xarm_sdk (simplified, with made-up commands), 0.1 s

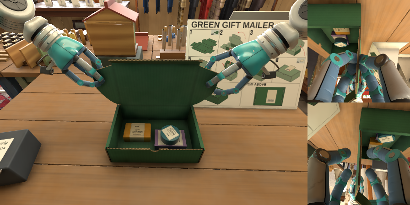R 495 -158 165, 10 64 -76, -75 55 37, 38, tips 0 -26 123, 26 0 123, 0 25 123, -26 0 123. L 504 147 166, -2 -64 -77, 72 52 -46, 2, tips 0 6 122, 8 0 122, 0 -10 121, -6 0 123. Base. Head 0 42. Camera 160 0 395, 74 0 -67, 0 -100 0
right.set_servo_cartesian([495.0, -158.3, 165.1, 154.1, 32.3, -141.0])
right.set_gripper_position(253)
right.move_thumb(0.0, -25.6, 123.3)
right.move_index(25.9, 0.0, 123.3)
right.move_middle(0.0, 25.4, 123.2)
right.move_ring(-26.0, 0.0, 122.6)
left.set_servo_cartesian([504.1, 147.4, 166.4, -149.3, 26.8, 141.1])
left.set_gripper_position(13)
left.move_thumb(0.0, 5.8, 121.7)
left.move_index(8.3, 0.0, 121.7)
left.move_middle(0.0, -9.6, 121.3)
left.move_ring(-5.8, 0.0, 122.5)
base.move(0.0, 0.0, 0.0)
head.move(0.1, 42.0)

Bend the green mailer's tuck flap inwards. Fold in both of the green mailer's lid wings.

right.set_servo_cartesian([495.2, -158.4, 165.3, 154.1, 32.4, -141.1])
right.set_gripper_position(211)
right.move_thumb(0.0, -20.6, 123.3)
right.move_index(21.9, 0.0, 123.3)
right.move_middle(0.0, 21.4, 123.2)
right.move_ring(-23.0, 0.0, 123.6)
left.set_servo_cartesian([504.3, 147.4, 166.6, -149.3, 26.8, 141.0])
left.set_gripper_position(1)
left.move_thumb(-1.0, -17.2, 103.7)
left.move_index(-19.7, 2.0, 99.7)
left.move_middle(-4.0, 16.4, 102.3)
left.move_ring(25.2, 2.0, 95.5)
